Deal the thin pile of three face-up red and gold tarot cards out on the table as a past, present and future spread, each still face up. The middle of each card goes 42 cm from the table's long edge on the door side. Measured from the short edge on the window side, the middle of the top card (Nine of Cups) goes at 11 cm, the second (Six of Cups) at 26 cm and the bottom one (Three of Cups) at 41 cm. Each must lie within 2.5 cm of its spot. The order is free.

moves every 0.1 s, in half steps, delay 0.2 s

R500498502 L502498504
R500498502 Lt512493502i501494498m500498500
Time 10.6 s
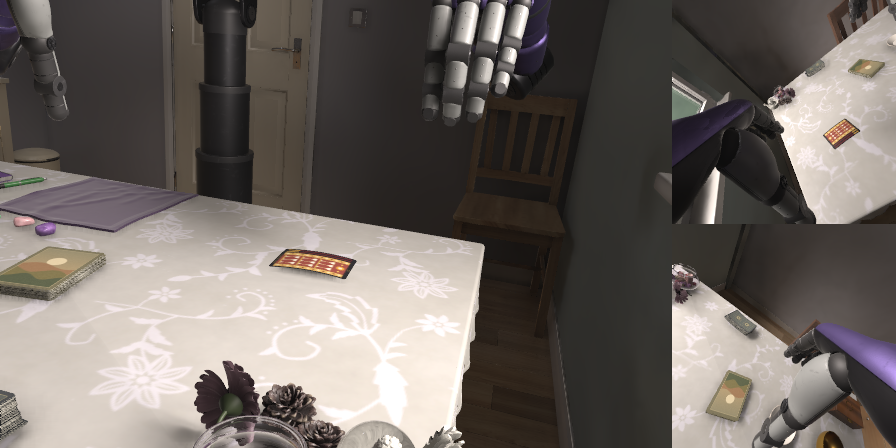C519 R399530423500600500469500405168t526482716i537682718m507683719r478684713l451681680e335510538 L549519461501600500531500595168t526518716i537318718m507317719r478316713l451319680e615508583

Lt564454501i503474488m500484498r499493498l499499499
Lt600402476i506449470m500460492r498479493l495492495
Lt583361440i508443458m500441479r494449475l489482487
L500498502t512356419i506462469m501439465r493450471l483468473
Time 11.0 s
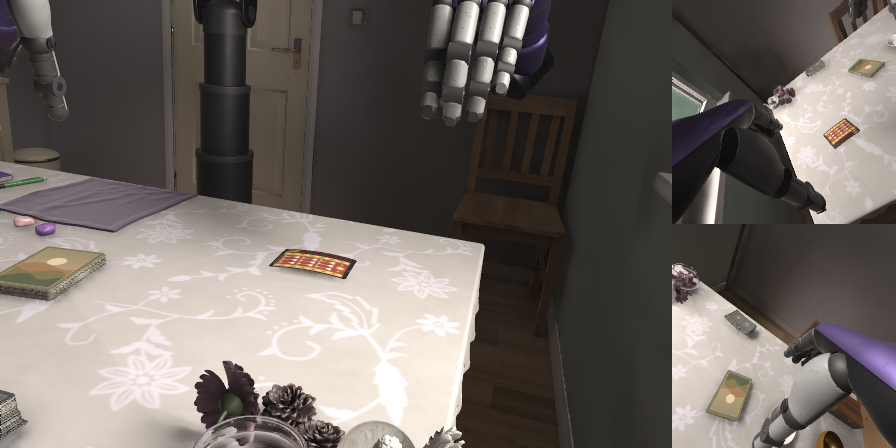C519 R399530423500600500469500405168t526482716i537682718m507683719r478684713l451681680e335510538 L549519461500600500531500595150t597470715i540291706m507296717r477306710l450320681e615508583

Lt466400439m501468478r494461470l485473474
Lt468456473i502493492m501483484r497484486l490484484
Lt485489495i502495494m500497497r499495495
Lt499510513i503512511m500539526r501522518l498500499
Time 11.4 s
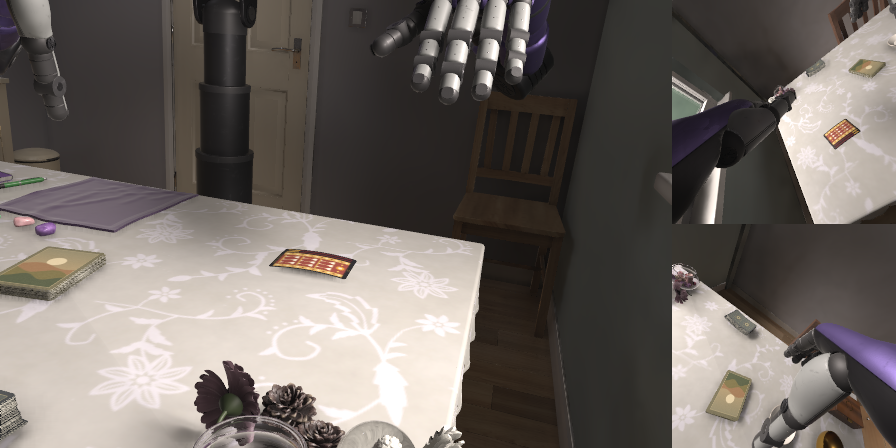C519 R399530423500600500469500405168t526482716i537682718m507683719r478684713l451681680e335510538 L549519461500600500531500595051t604322632i546254676m508236684r469249675l432290656e615508583

Lt487521524i504529523m500641530r506600538l505546526
Lt473530527i504537526m501683460r511668490l521619513
Lt461528518i502531519m502630397r511645413l528636451
Lt471518508i500523512m501544409r505571402l519584418
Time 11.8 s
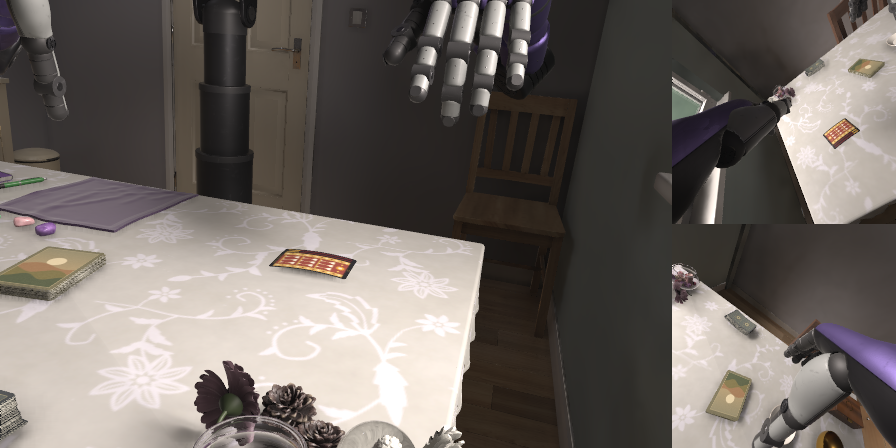C519 R399530423500600500469500405168t526482716i537682718m507683719r478684713l451681680e335510538 L549519461501600501531499595000t580349661i551289703m509416678r480402691l449386679e615507582

Lt486506501i499515507r502509441l512521439
Lt496505501m500499491l504498475
Lt499504502r500500496l500497493
L498504502t499504501m500499498r500499497l500498495
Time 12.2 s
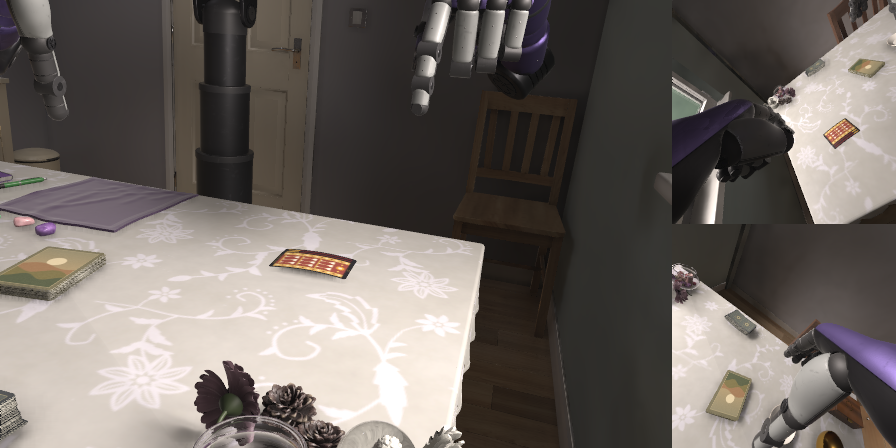C519 R399530423500600500469500405168t526482716i537682718m507683719r478684713l451681680e335510538 L549519461501600500531500595000t559360665i550307712m509430614r483435606l462436601e615507583

L494514502498502502500
L486532500496506502500r500499497
L476552498494508502500
L466570496494512504500
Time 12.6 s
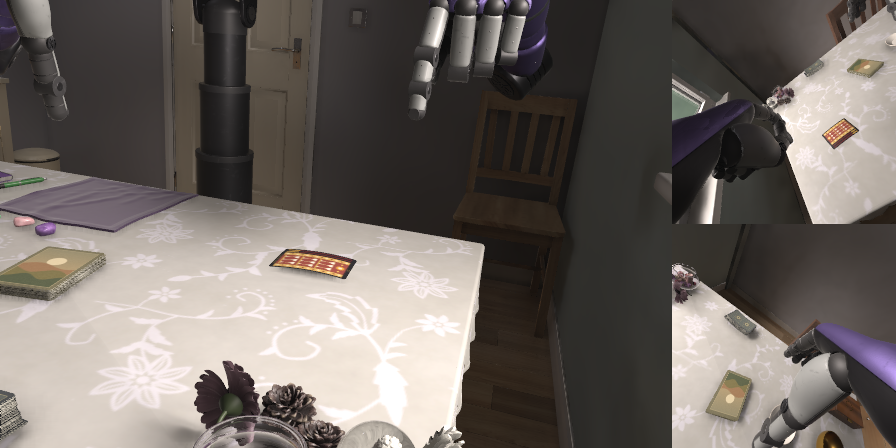C519 R399530423500600500469500405168t526482716i537682718m507683719r478684713l451681680e335510538 L547523461500600499533501594000t558364666i550308712m509429612r483434603l462434596e613509585

L460582494492514504500
L458590494490514506500
L456592496488514506500
L454592496488514508500
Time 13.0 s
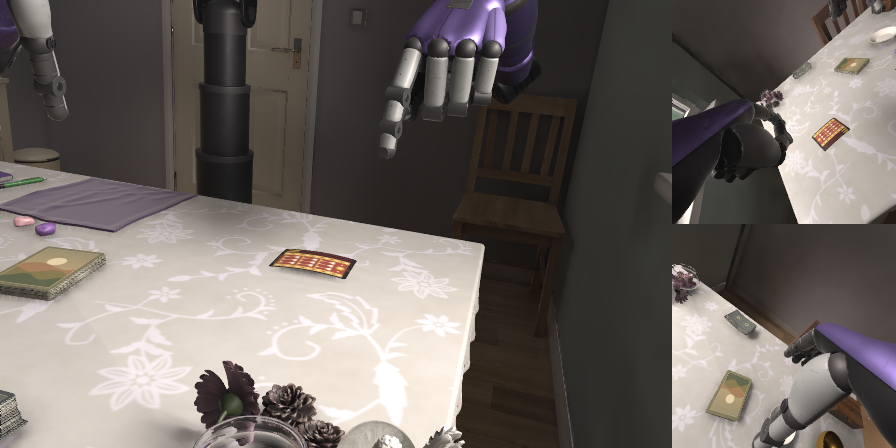C519 R399530423500600500468500405168t526482716i537682718m507683719r478684713l451681680e335510538 L539540459499600497542503591000t558364666i550308712m509429612r483434603l462434596e609513592

L454590494488514508500
L458590494488512506500
L462588496490508506500e458536508
L466582498490506506500e456536506
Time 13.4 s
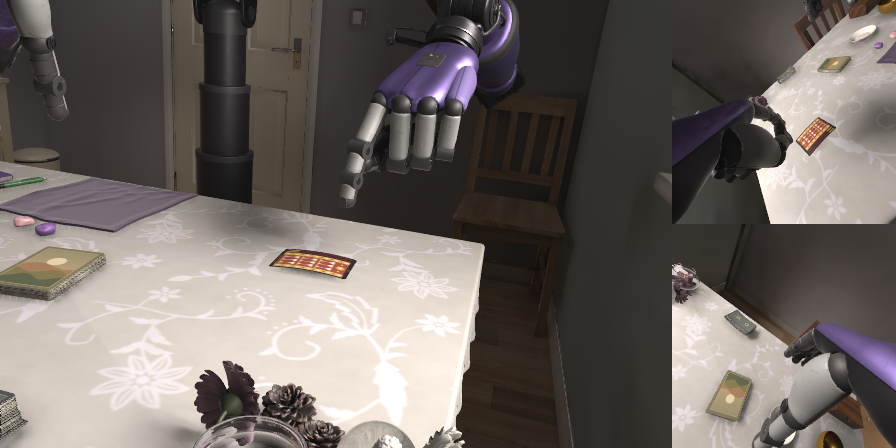C519 R399530423500600500468500405168t526482716i537682718m507683719r478684713l451681680e335510538 L529560456496600493552509585000t558364666i550308712m509429612r483434603l462434596e603517597

L470572498492504506500e462532502
L478554500494502504500e468526494
L486536500
L492518502
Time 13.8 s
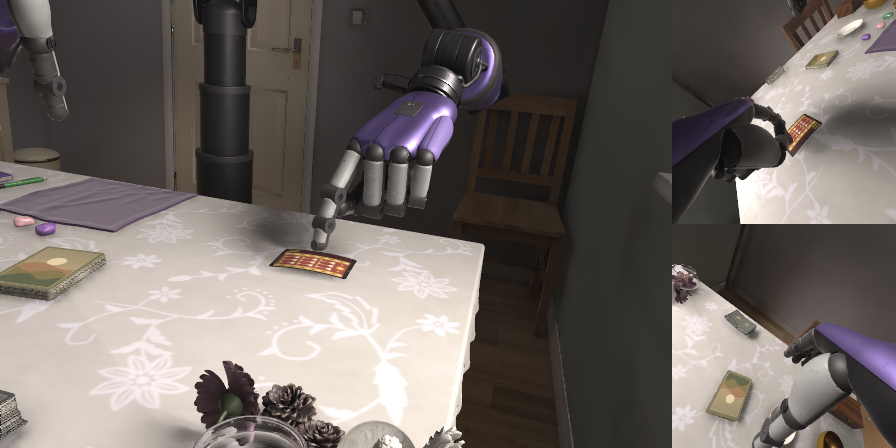C519 R399530423500600500468500405168t526482716i537682718m507683719r478684713l451681680e335510538 L522577455493599490555512583000t558364666i550308712m509429612r483434603l462434596e597521600

hold
hold
hold
hold
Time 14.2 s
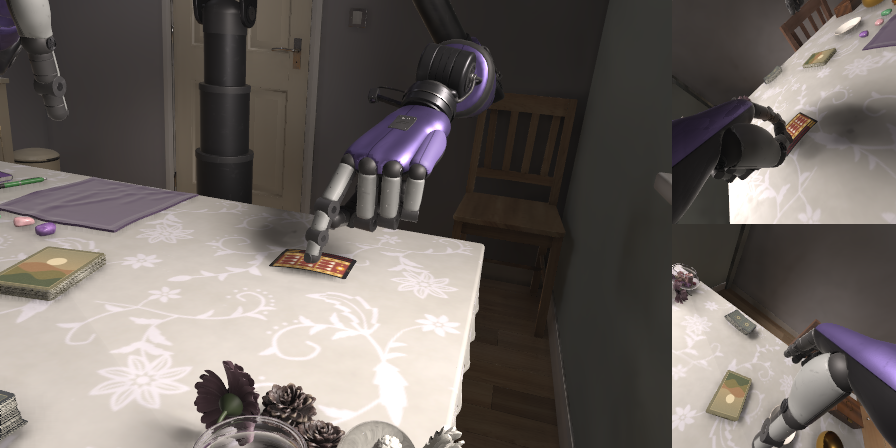C519 R399530423500600500469500405168t526482716i537682718m507683719r478684713l451681680e335510538 L521579455493599489554513583000t558364666i550308712m509429612r483434603l462434596e595522602

hold
L502498502
hold
hold
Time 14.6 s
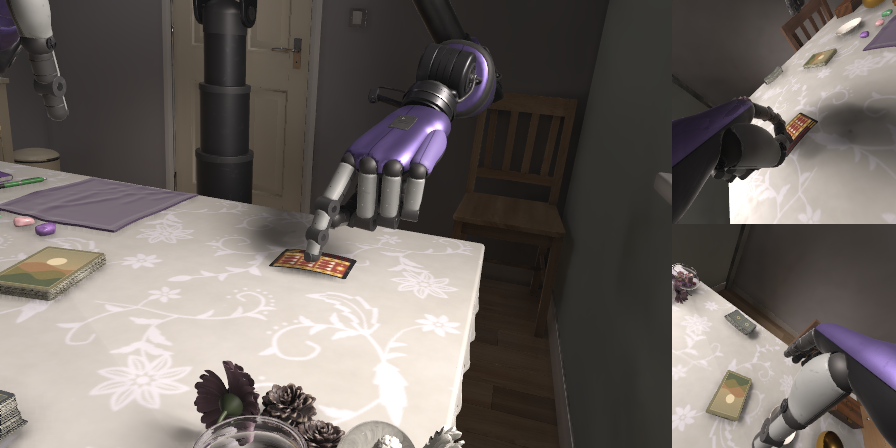C519 R399530423500600500469500405168t526482716i537682718m507683719r478684713l451681680e335510538 L521579455493599489554514583000t558364666i550308712m509429612r483434603l462434596e595522602

L500500502
L494506502
L490514502
L492518502
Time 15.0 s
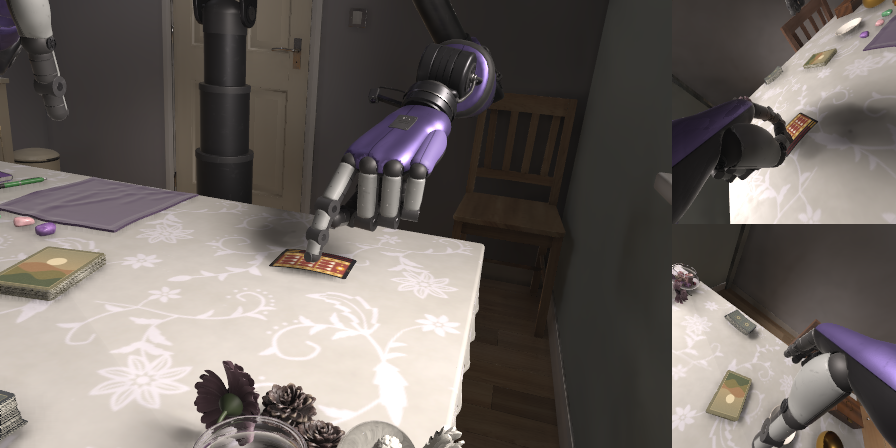C519 R399530423500600500469500405168t526482716i537682718m507683719r478684713l451681680e335510538 L521579455493599489554514583000t558364666i550308712m509429612r483434603l462434596e595522602

L496516502
L500510498
L498504494
L496502482
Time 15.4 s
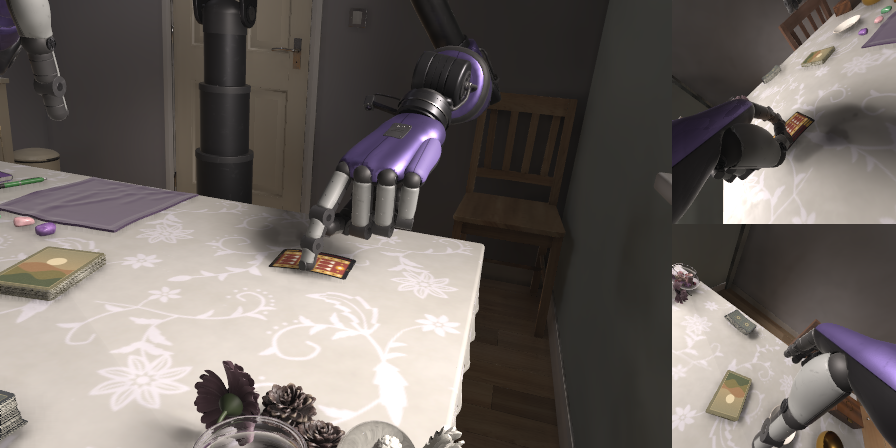C519 R399530423500600500469500405168t526482716i537682718m507683719r478684713l451681680e335510538 L520582455492599488554514583000t558364666i550307712m509429612r483434603l462434596e593523602

L492502470
L490500460
L488500454
L489500450i500502501
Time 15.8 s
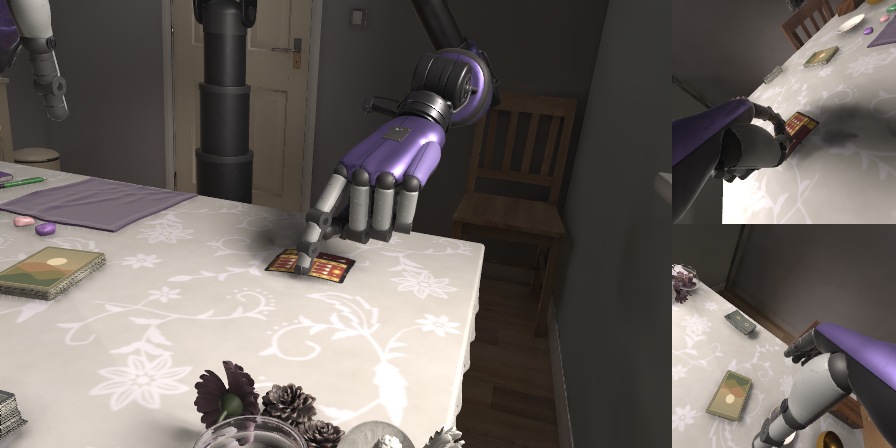C519 R399530423500600500469500405168t526482716i537682718m507683719r478684713l451681680e335510538 L518583448492599488554514583000t558364666i551307712m509429612r483434603l462434596e593526595

L487498448
L485496448e471526424
L483496446e467526426
L477498444e467526422
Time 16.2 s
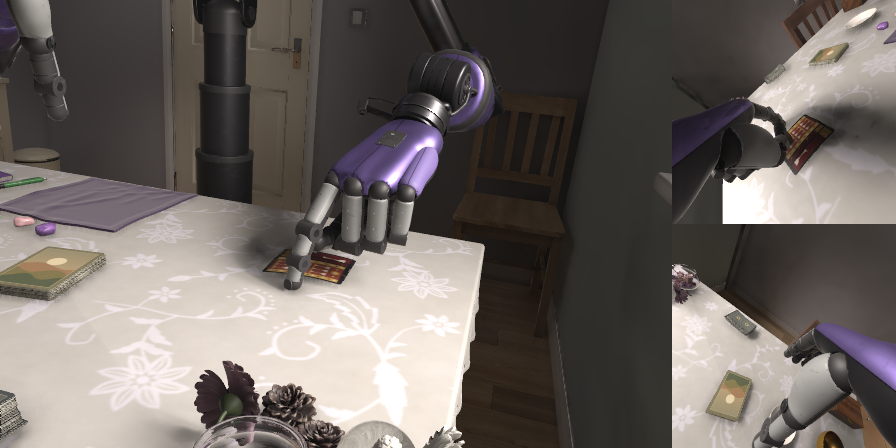C519 R399530423500600500468500405168t526482716i537682718m507683719r478684713l451681680e335510538 L515583437493599490555513583000t558364666i551308713m509429612r483434603l462434596e590529582

L475498442e465524420
L469498440i499499500
L467498442
L471498450
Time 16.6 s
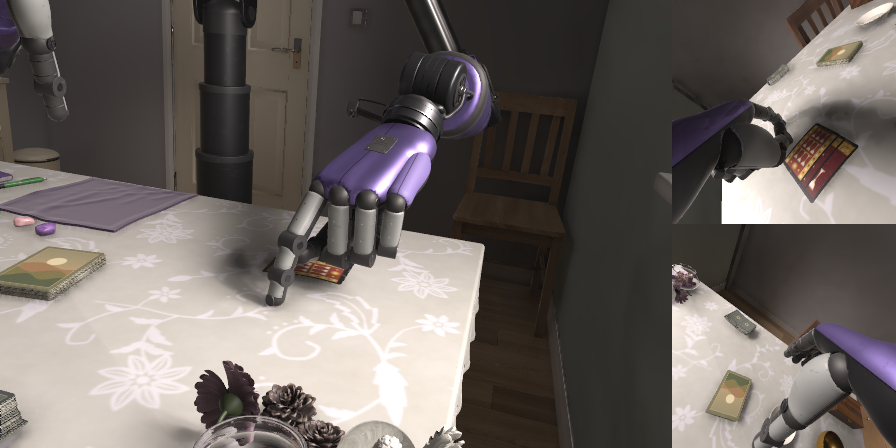C519 R399530423500600500468500405168t526482716i537682718m507683719r478684713l451681680e335510538 L509583424493599490555513583000t558364666i550308713m509429612r483434603l462434596e585533567

L476496460
L484498474i500501500
L490498486
L494498496i501500499
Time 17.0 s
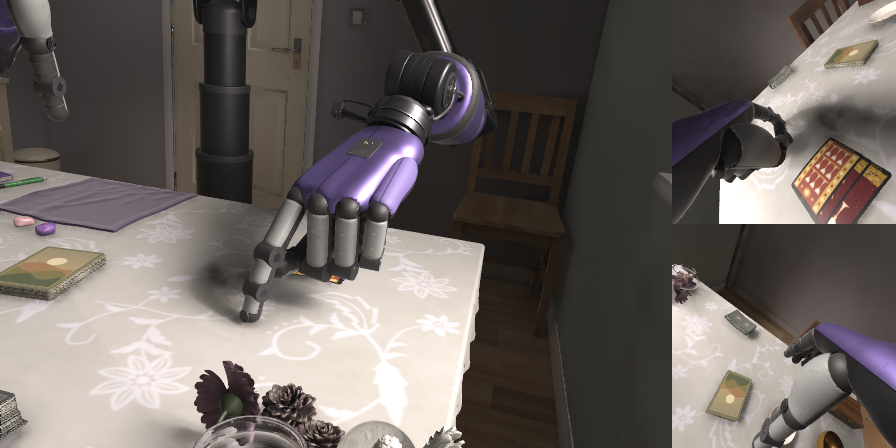C519 R399530423500600500469500405168t526482716i537682718m507683719r478684713l451681680e335510538 L504583414493599490555512583000t558364666i550308713m509429612r483434603l462434596e580535557

hold
hold
hold
L502490502i500500501
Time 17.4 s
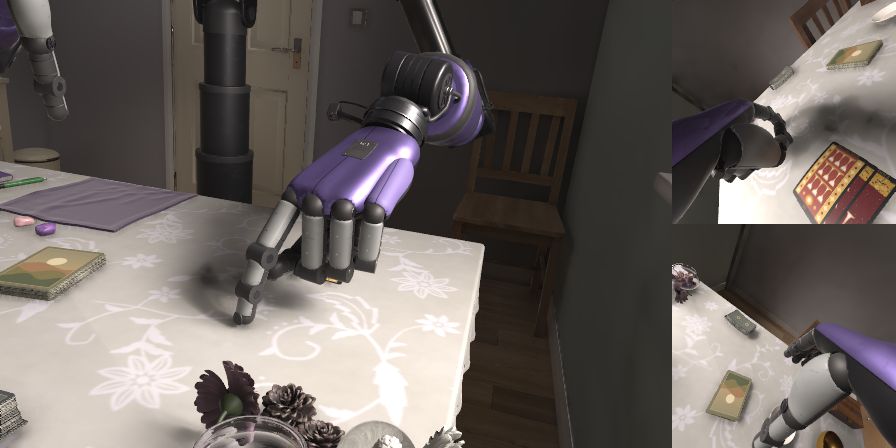C519 R399530423500600500469500405168t526482716i537682718m507683719r478684713l451681680e335510538 L503583413493599489554513583000t558364666i551308712m509429612r483434603l462434596e579535557

L502478504
L504466508
L506464518
L514470536e504498506
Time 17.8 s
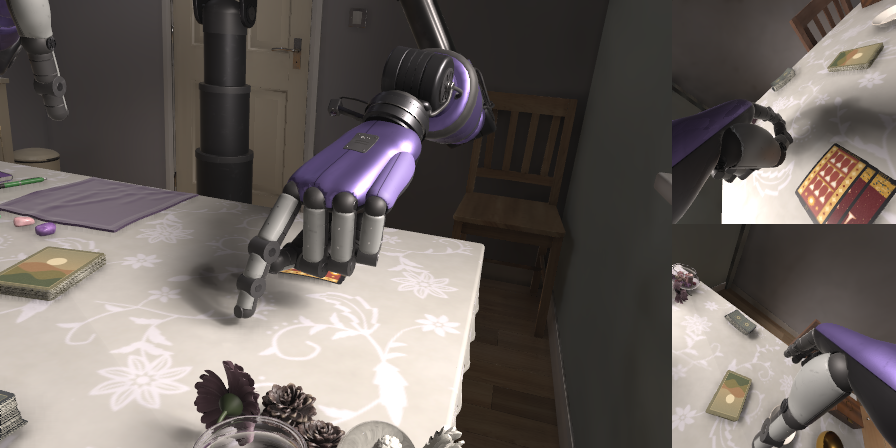C519 R399530423500600500469500405168t526482716i537682718m507683719r478684713l451681680e335510538 L503579414493599488554514583000t558364666i551308713m509429612r483434603l462434596e580535557

L523482558e512496528
L533492578e523492550
L537498590e527488564
L537506596e527484570
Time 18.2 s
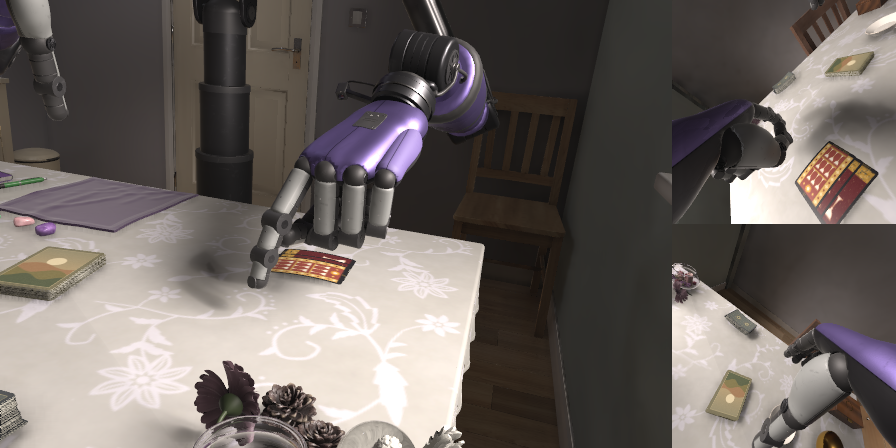C519 R399530423500600501469501405168t526482716i537682718m507683719r478684713l451681680e335510537 L508574425492599487554515583000t558364666i551308713m509429612r483434603l462434596e585533568

L537512594e523482566
L533516584
L527516570
L520512548
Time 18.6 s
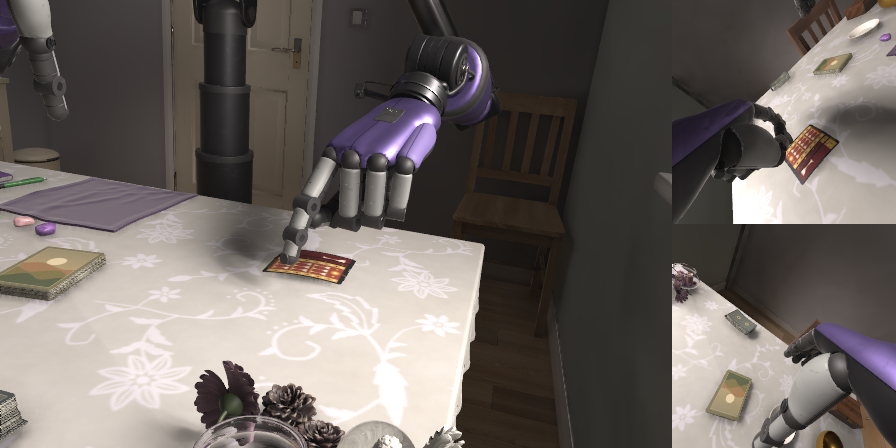C519 R399530423500600501469501405168t526482716i537682718m507683719r478684713l451681680e335510537 L515575444492599486554516583000t558364666i551308713m509429612r483434603l462434596e591528591

L510508530
L506504514
hold
hold
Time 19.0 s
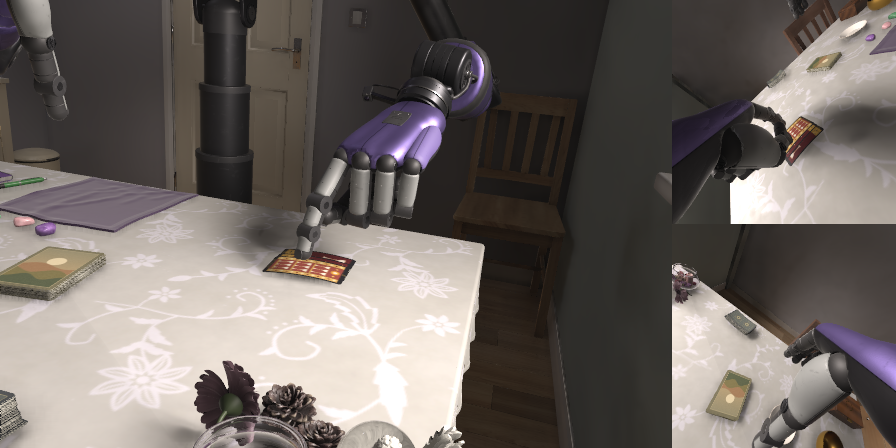C519 R399530423500600500469500405168t526482716i537682718m507683719r478684713l451681680e335510538 L518577451492599488554515583000t558364666i551308713m509429612r483434603l462434596e593525598

L500500502
hold
hold
L502506502
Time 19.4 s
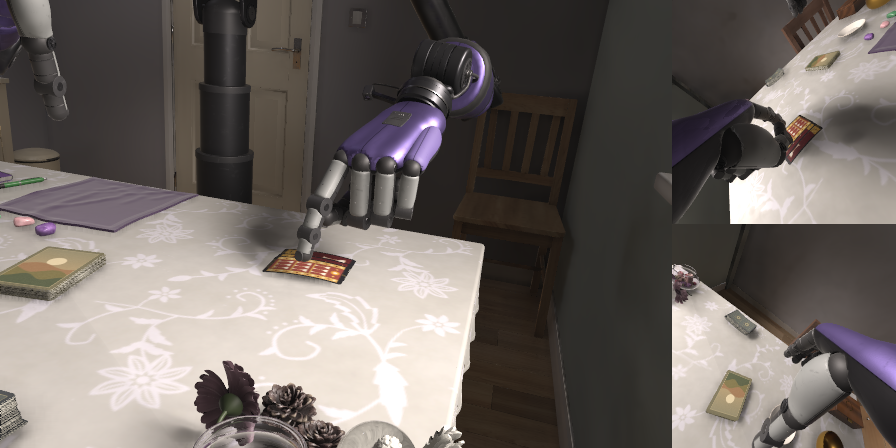C519 R399530423500600500469500405168t526482716i537682718m507683719r478684713l451681680e335510538 L518577451493599489554514583000t558364666i551308713m509429612r483434603l462434596e593525597

L502512502
L500518502
L500520504
L500520504
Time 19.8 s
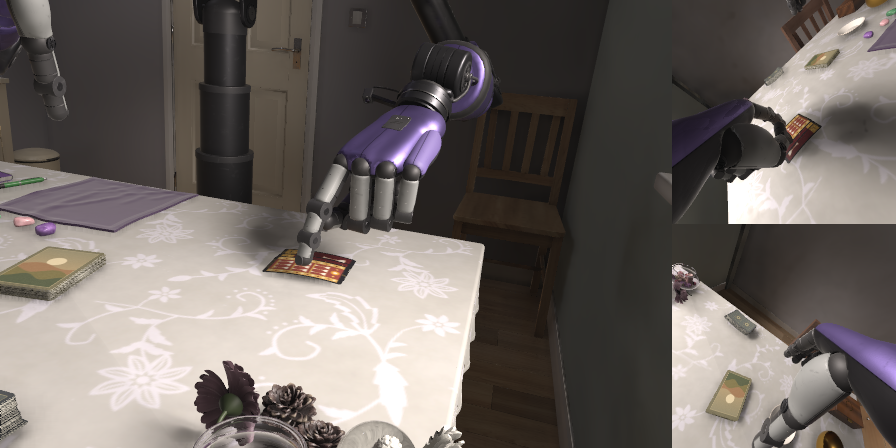C519 R399530423500600500469500405168t526482716i537682718m507683719r478684713l451681680e335510538 L518580451493599489554513583000t558364666i551308713m509429612r483434603l462434596e593525597

L500514502
L500508498
L498504492
L496504478i499501500
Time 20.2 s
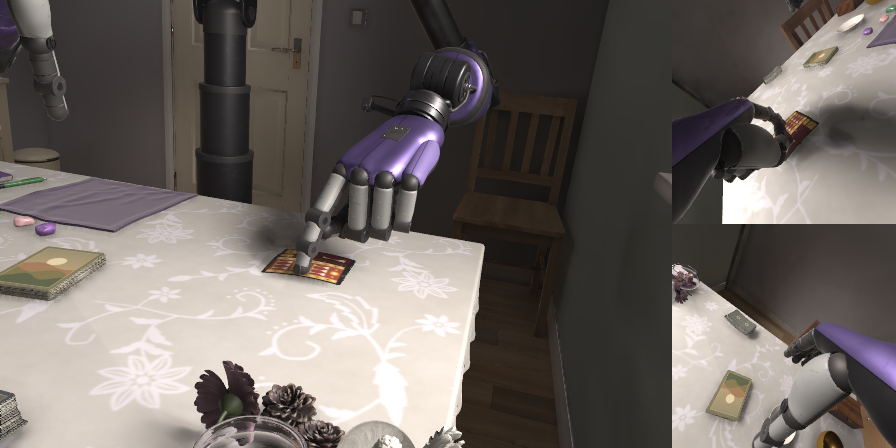C519 R399530423500600500469500405168t526482716i537682718m507683719r478684713l451681680e335510538 L518582451492599488554514583000t558364666i551307712m509429612r483434603l462434596e593525598

L492502466i499502500
L490502456e479528422
L489502450e475530418
L485500446i499503501e475528414
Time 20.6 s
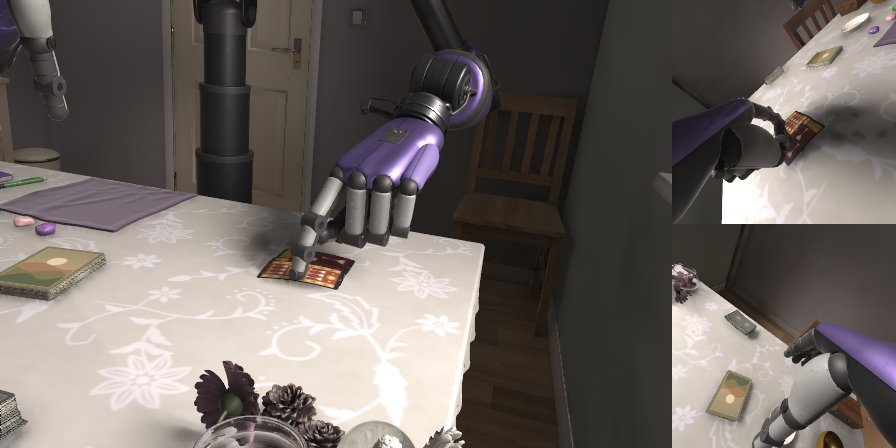C519 R399530423500600500469500405168t526482716i537682718m507683719r478684713l451681680e335510538 L516583444492599488554514583000t558364666i550306711m509429612r483434603l462434596e591528590

L485500444e475524412
L483500442e471522412
L477496438i500501501e467522414
L473498438e461522414
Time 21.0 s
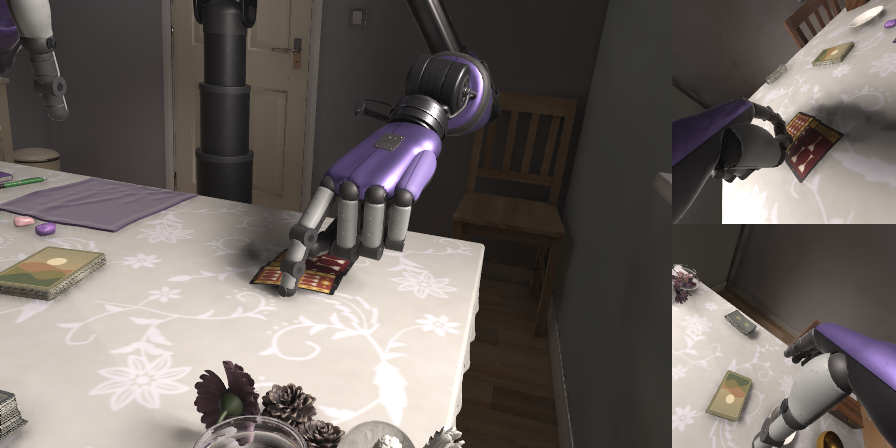C519 R399530423500600500468500405168t526482716i537682718m507683719r478684713l451681680e335510538 L513583431492599489555513583000t558364666i550309712m509429612r483434603l462434596e588531576

L469498440e459522418
L469498446i501500500e459518426
L470498456e459516436
L478500470i500499500
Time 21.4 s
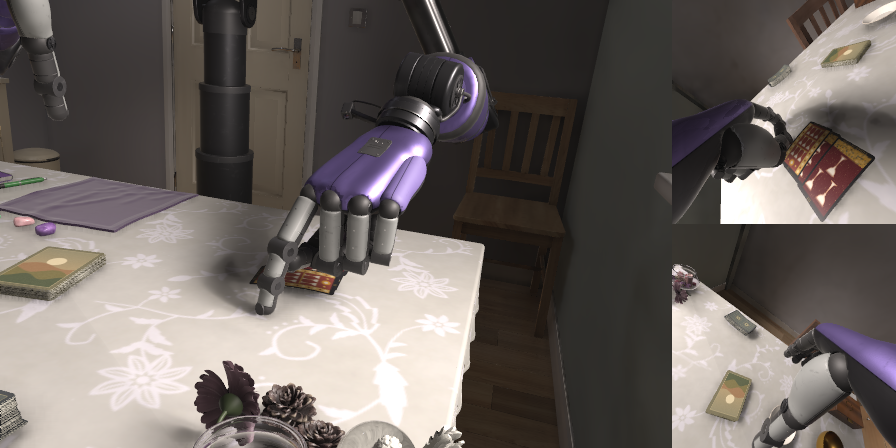C519 R399530423500600500468500405168t526482716i537682718m507683719r478684713l451681680e335510538 L506583417492599490555513583000t558364666i550309713m509429612r483434603l462434596e582534562

L486500484i500499500
L496498494
L500500500
hold
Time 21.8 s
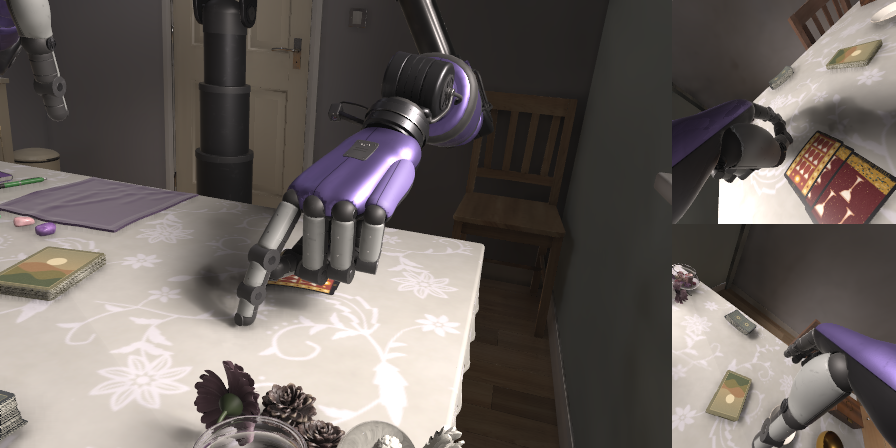C519 R399530423500600500469500405168t526482716i537682718m507683719r478684713l451681680e335510538 L503583413493599489555513583000t558364666i551308713m509429612r483434603l462434596e579536557

hold
L500486502
L502474504
L506464514
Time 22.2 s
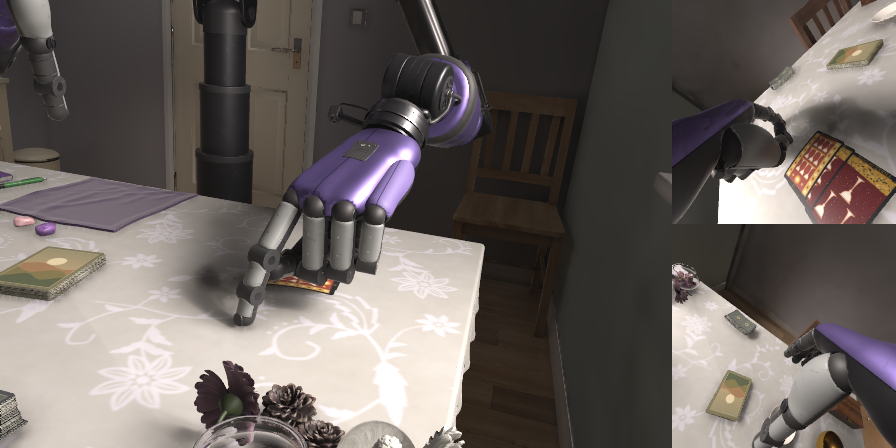C519 R399530423500600500469500405168t526482716i537682718m507683719r478684713l451681680e335510538 L503582413492599489554514583000t558364666i551308713m509429612r483434603l462434596e579536557

L512464528
L521474552
L529490574
L535502590e523490566
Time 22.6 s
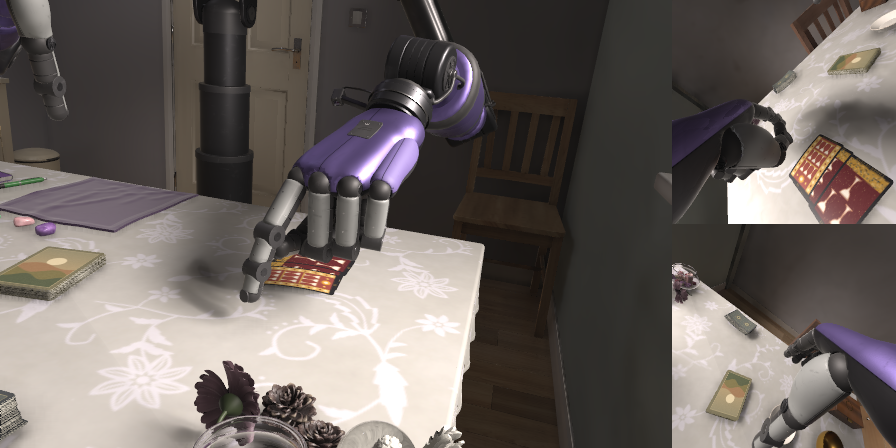C519 R398530423500600500469500405168t526482716i537682718m507683719r478684713l451681680e335510538 L506575421493599488554514583000t558364666i551308713m509429612r483434603l462434596e583534562

L537504592e521488568
L533508584e519486556
L527516568e516488538
L518528542e504496512
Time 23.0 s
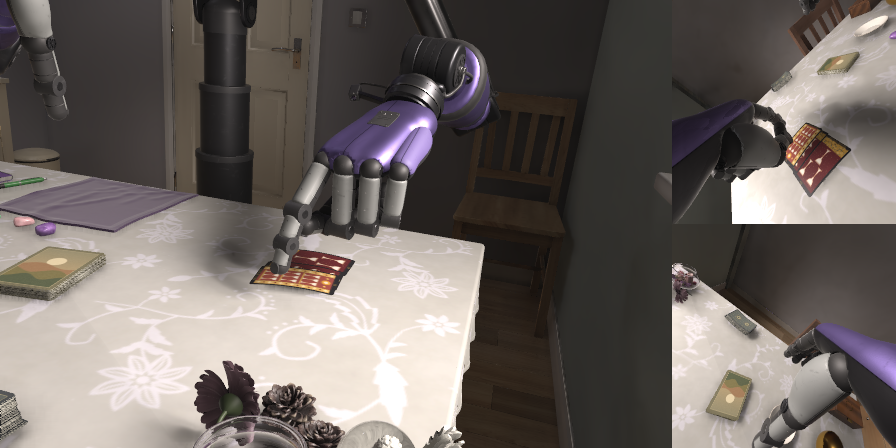C519 R399530423500600501469501405168t526482716i537682718m507683719r478684713l451681680e335509537 L513575437492599486554516583000t558364666i551308713m509429612r483434603l462434596e589530583

L508536522e496506490
L502532510
L502522504
L500508502
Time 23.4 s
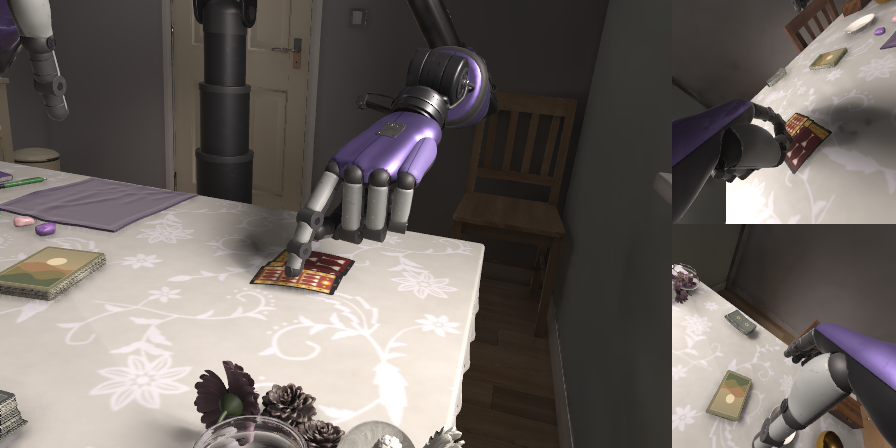C519 R399530423500600500469500405168t526482716i537682718m507683719r478684713l451681680e335510538 L515582443492599488554514583000t558364666i551307713m509429612r483434603l462434596e590529590

hold
hold
hold
L500504500
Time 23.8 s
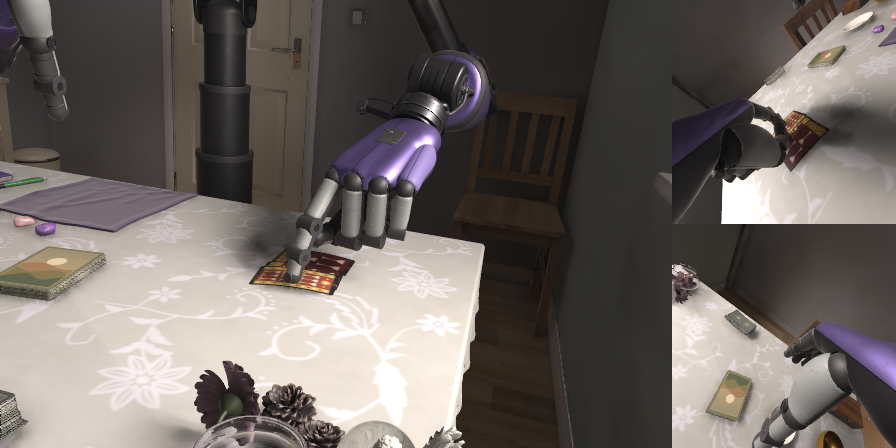C519 R399530423500600500469500405168t526482716i537682718m507683719r478684713l451681680e335510538 L515583443492599488554515583000t558364666i551307712m509429612r483434603l462434596e590529590

L498504494
L494504486
L492502480i499502500
L490502476
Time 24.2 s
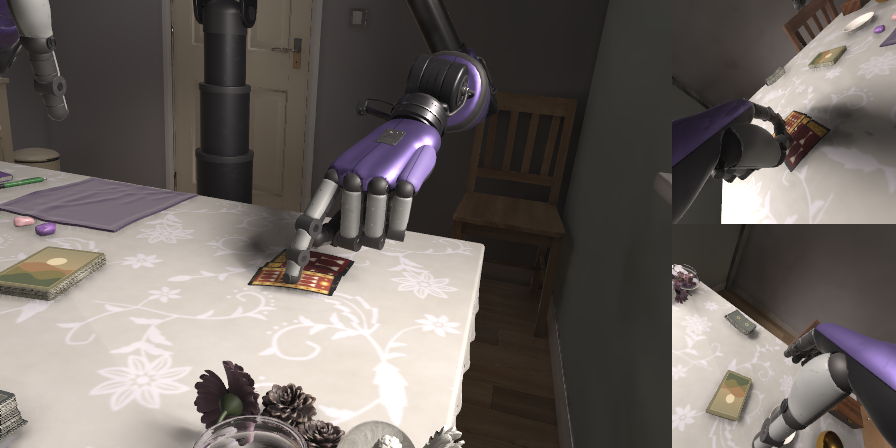C519 R399530423500600500469500405168t526482716i537682718m507683719r478684713l451681680e335510538 L514583441491599488554515583000t558364666i551307712m509429612r483434603l462434596e589529588

L488502472
L488502472
L490502472
L490502474
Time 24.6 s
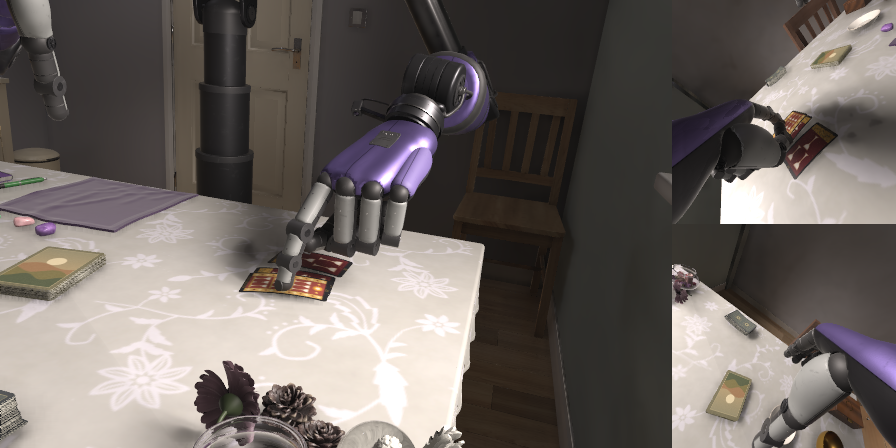C519 R399530423500600500468500405168t526482716i537682718m507683719r478684713l451681680e335510538 L512583434492599488555514583000t558364666i550307711m509429612r483434603l462434596e588531581

L490502478i500503501
L494504486
L498504492
Li500503502
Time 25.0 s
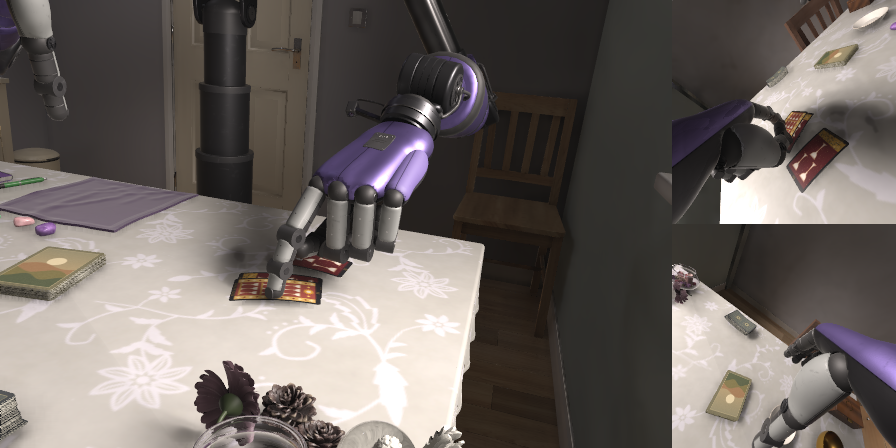C519 R398530423500600500468500405168t526482716i537682718m507683719r478684713l451681680e335510538 L510583430492599488555514583000t558364666i550308712m509429612r483434603l462434596e586532575

hold
L500504502i499501501
hold
L502502502
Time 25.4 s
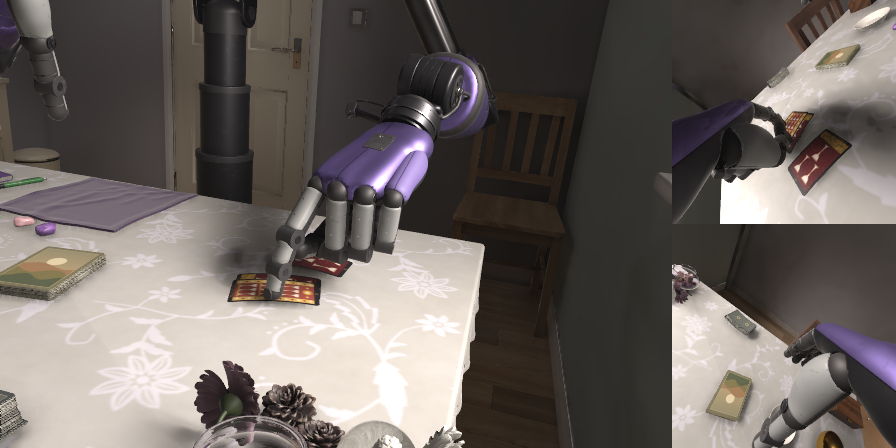C519 R399530423500600500469500405168t526482716i537682718m507683719r478684713l451681680e335510538 L509582429491599488555515582000t558364666i551309713m509429612r483434603l462434596e586532575

L502492504
L502484506i499500500e486508472
L500482518i500499500
L500486532
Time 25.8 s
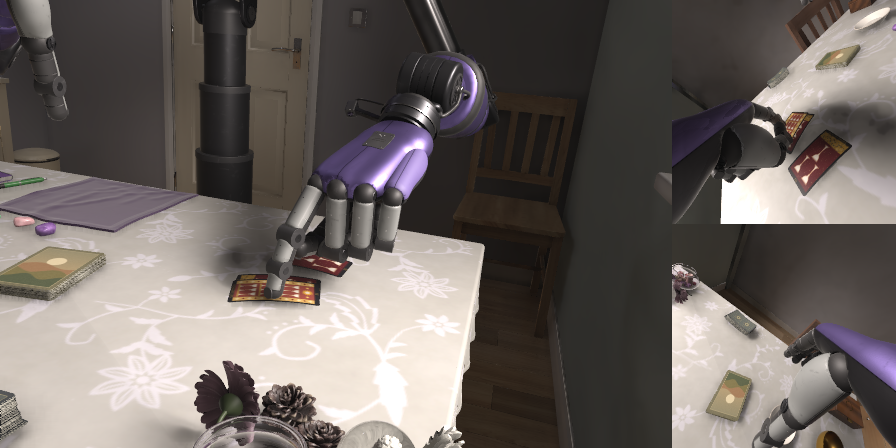C519 R399530423500600500469500405168t526482716i537682718m507683719r478684713l451681680e335510538 L510580430492599488554514583000t558364666i549309713m509429612r483434603l462434596e586533575

L500500538
L500512532
L500520518
L500518506
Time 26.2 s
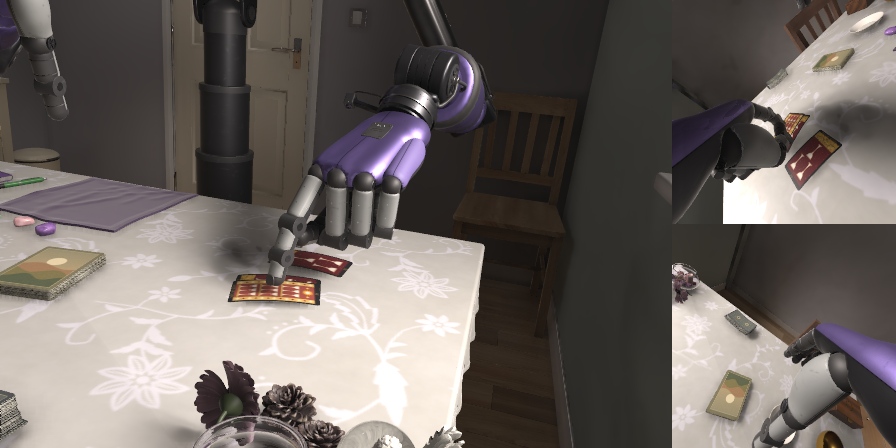C519 R399530423500600500469500405168t526482716i537682718m507683719r478684713l451681680e335510538 L510581436493599488554514583000t558364666i550308713m509429612r483434603l462434596e586532581

L500510496502502500500i500500499
L502506490502506500500
L504504478502512498500
L506502466502516498500i501501501
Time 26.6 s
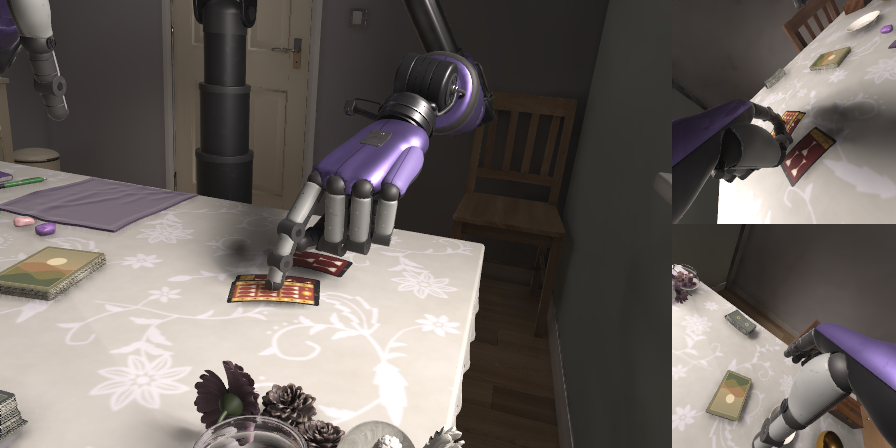C519 R399530424500600500469500405168t526482716i537682718m507683719r478684713l451681680e335510538 L509583435491599488557515581000t558364666i550307712m509429612r483434603l462434596e587532580

L506502458502518498500
L507502450502520500500
L507502448502520500500e511484398
L507502446502520500500i499504501e503486398
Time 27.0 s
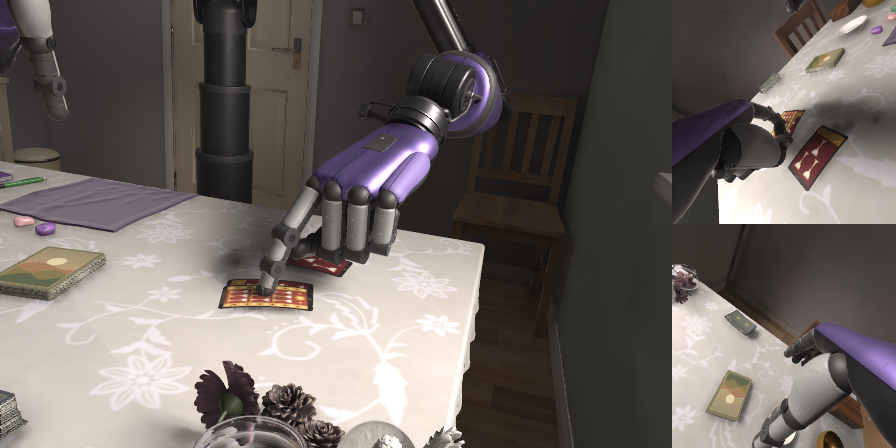C519 R399530424500600500469500405168t526482716i537682718m507683719r478684713l451681680e335510538 L510583425490599489568515571000t558364666i551305712m509429612r483434603l462434596e594527566

L507502448502520498500e497486400
L507502448500520498500i499504502
L504502452500518498500
L502502458500514498500i499504502
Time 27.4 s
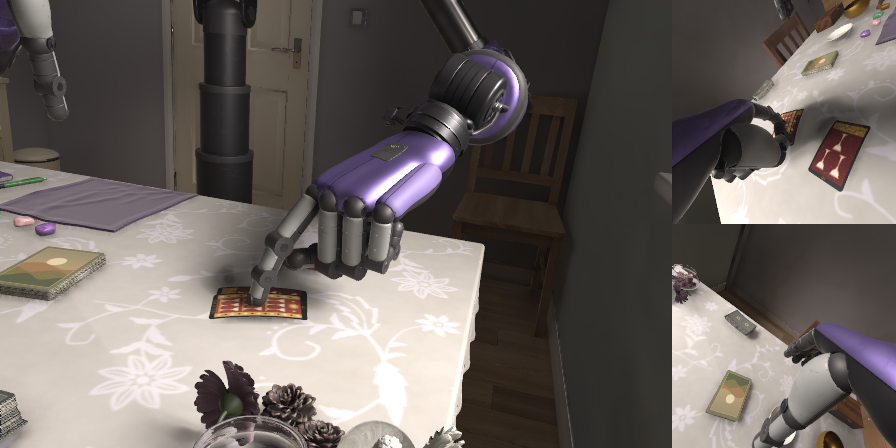C519 R399530423500600500469500405168t526482716i537682718m507683719r478684713l451681680e335510538 L510583415488599492578514561000t558364666i551306712m509429612r483434603l462434596e596522549

L502502472500510498500i498505502
L502502484
L502502494498500496500
hold
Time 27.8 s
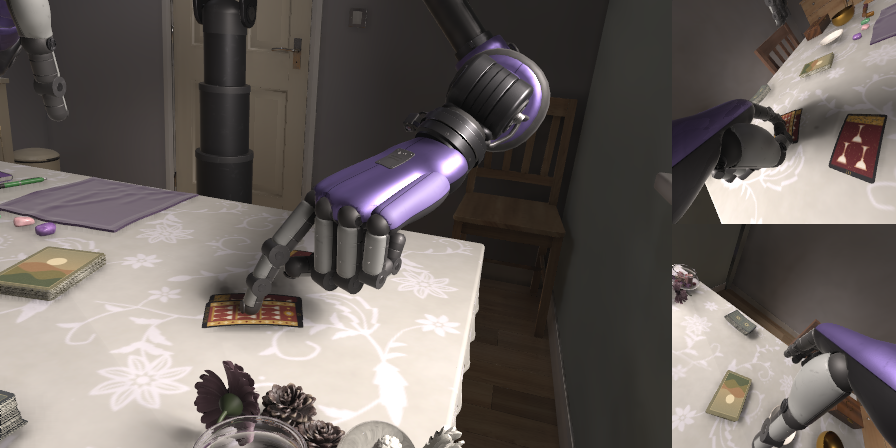C519 R398530423500600500468500405168t526482716i537682718m507683719r478684713l451681680e335510538 L510583408487599493583515553000t558364666i550308713m509429612r483434603l462434596e595520540

Li499502500
hold
hold
L502494502
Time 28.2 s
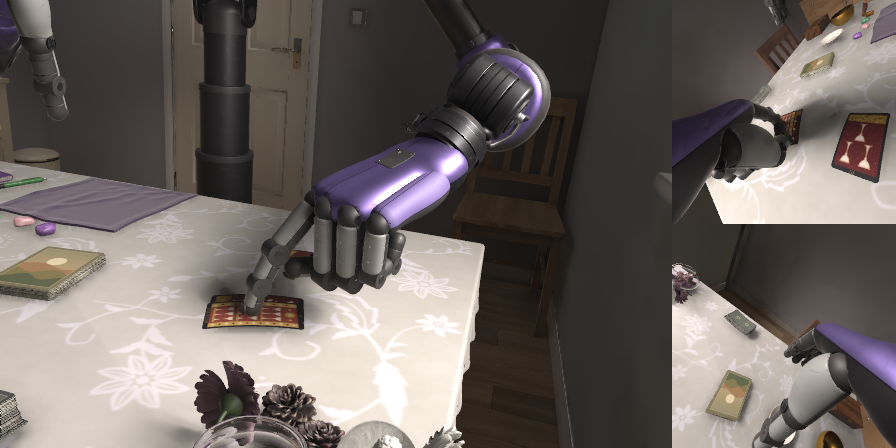C519 R399530423500600500469500405168t526482716i537682718m507683719r478684713l451681680e335510538 L510583408487599492583515553000t558364666i550309712m509429612r483434603l462434596e595521540

L502482504i500501501
L504468512502498498500
L506460524502496500500i501499500
L512470548500492500500i500498499
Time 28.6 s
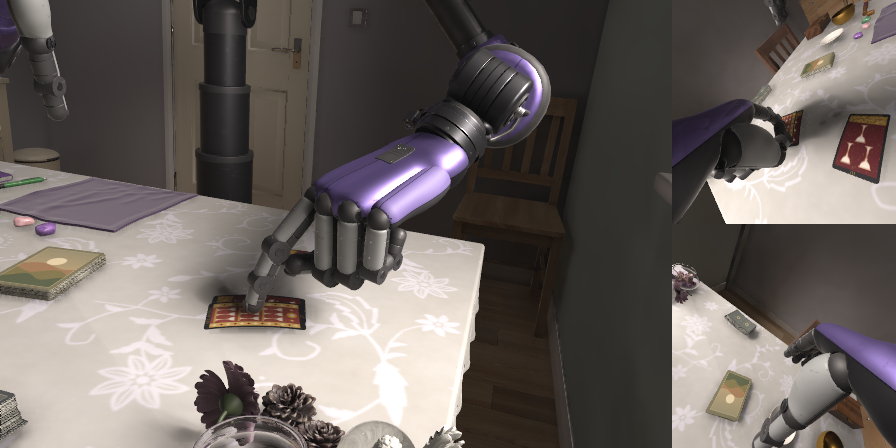C519 R399530423500600500469500405168t526482716i537682718m507683719r478684713l451681680e335510538 L511578409488599492583514554000t558364666i550310713m509429612r483434603l462434596e597519540

L517484572500488500500i500498499e507510554
L521496592500486500500e495524580
L521498600502486500500e493522588
L521502604504484498500e497512586
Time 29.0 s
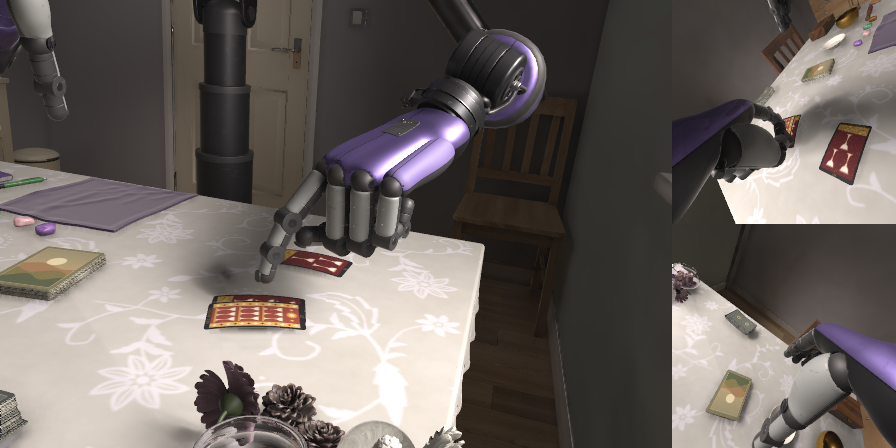C519 R399530423500600501469501405168t526482716i537682718m507683719r478684713l451681680e335510537 L515574424488599489577516562000t558364666i550308712m509429612r483434603l462434596e601520557

L521504606506484498500e499504586
L519510608506486498500e493502588
L517512606506486498500e487500588
L515514596506486498500e483500576
